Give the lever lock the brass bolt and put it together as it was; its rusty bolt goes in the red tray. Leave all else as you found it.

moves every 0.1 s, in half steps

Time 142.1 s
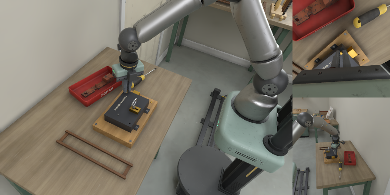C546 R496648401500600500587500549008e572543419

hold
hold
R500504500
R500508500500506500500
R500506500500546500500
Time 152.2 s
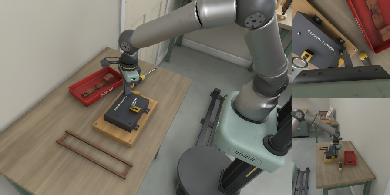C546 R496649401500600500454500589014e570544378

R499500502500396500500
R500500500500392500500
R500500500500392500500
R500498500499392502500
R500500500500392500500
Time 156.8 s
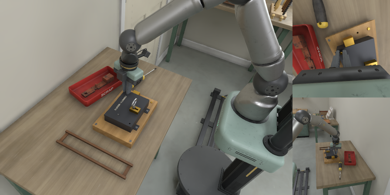C546 R496649401500600499576500435008e571541409

R500500500501608498500
R500500500500608500500
R500500500500608500500
R500500500500606500500
R500500500500606500500
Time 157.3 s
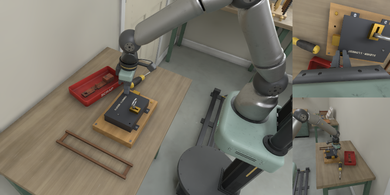C546 R496649401500600499484500401008e571540400

R500500500500606500500
R500500500501608498500
R500500500501608498500
R500500500500606500500
R500500500502606501500
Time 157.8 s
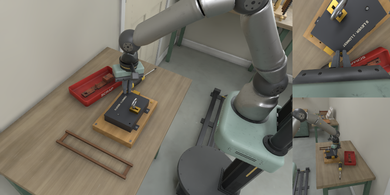C546 R496649401500600500404500472008e571540392

R500500500502608501500
R500500500500608500500
R500500500500606500500
R500500500500606500500
R500500500500608500500
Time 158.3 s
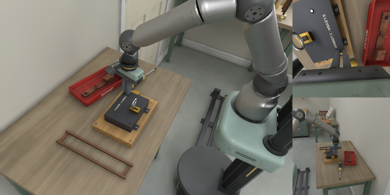C546 R496649401500600500420500560008e570542383

R500500500500608500500
R500500500500600500510
R500500500500560500506
R500500500501520498500
hold
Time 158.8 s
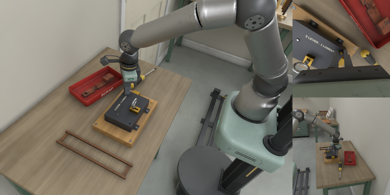C546 R496649401500600500477500597014e570544377

R500500500500492500500
R500500500500454500500
R500500500500414500500
R500500500500396500500
R502500501500392500500
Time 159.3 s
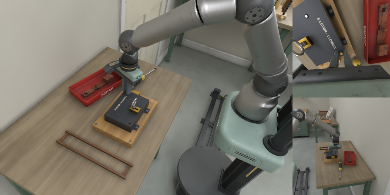C546 R496649401500600500423500563014e570542382

R500500500500392500500
R500500500500394500500
R500500500498394499500
R500500500498392499500
R500500500499392502500
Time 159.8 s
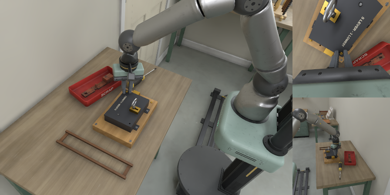C546 R496649401500600500406500466014e571541391

R500500500499394502500
R500500500500394500500
R500500500501392498500
R500500500500392500500
R500500500500394500500
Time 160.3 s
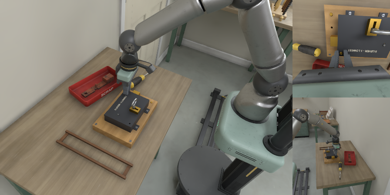C546 R496649401500600500471500404014e571540399

R500500500500394500500
R500500500500392500500
R502500501500392500500
R500500500500394500500e498502523
R500500500500394500500
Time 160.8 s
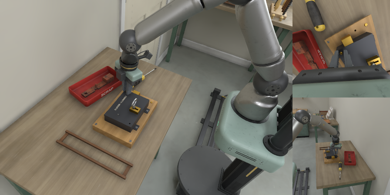C546 R496649401500600500574500432014e571540407

R500500500500392500500
R500500500500392500500
R500500500500392500500
R500500500500394500500
R500500500500394500500
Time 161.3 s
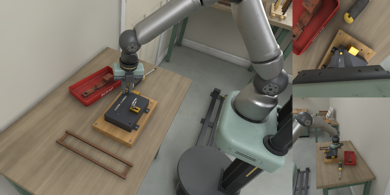C546 R496649401500600500596500528014e571542416

R500500500500394500500
R500500500500392500500
R500502500500394500500
R500500500500402500500
R500500500500438500500
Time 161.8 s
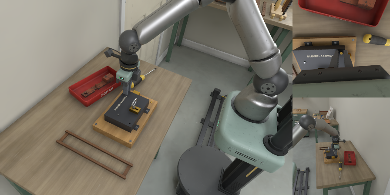C546 R496649401500600500532500595014e571546425

hold
hold
R500500500500500500500
hold
R500500500500500500486
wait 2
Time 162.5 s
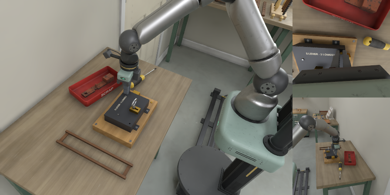C546 R496649401500600500528500596008e571546426

hold
R500500500500508500500
R500500500500546500500
R500500500500586500500
R500500500500604500500
R500500500500606500500
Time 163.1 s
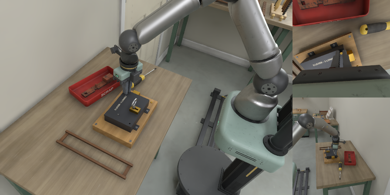C546 R496649401500600500567500574008e571544421

R500500500500608500500
R500500500500608500500
R500500500500606500500
R500500500500606500500
R500500500500608500500
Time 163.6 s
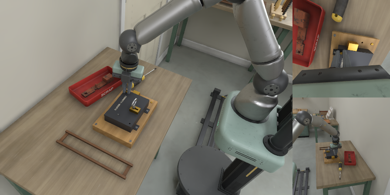C546 R496649401500600500596500472008e571541412

R500500500501608498500
R500500500501608498500
R500500500500608500500
R500500500500606500500
R500500500500606500500
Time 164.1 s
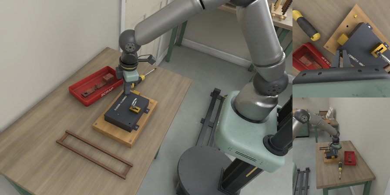C546 R496649401500600500525500403008e571540403

R500500500500606500500
R500500500500608500500
R500500500500608500500
R500500500500606500500
R500500500500606500500
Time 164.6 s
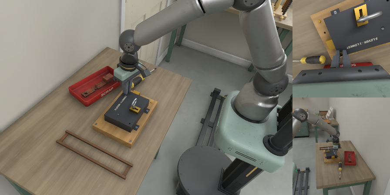C546 R496649401500600500430500429008e571540395

R500502500500608500500
R500500500500608500500
R500500500501606498500
R500502500501606498500
R500502500500608500500
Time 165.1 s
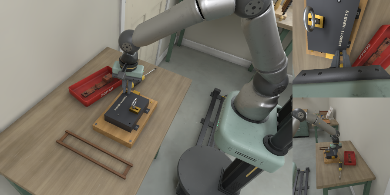C546 R496649401500600500403500523008e570541386

R500502500500608500500
R500502500500606500500
R500502500500606500500
R500502500500600500510
R500500500502562501506
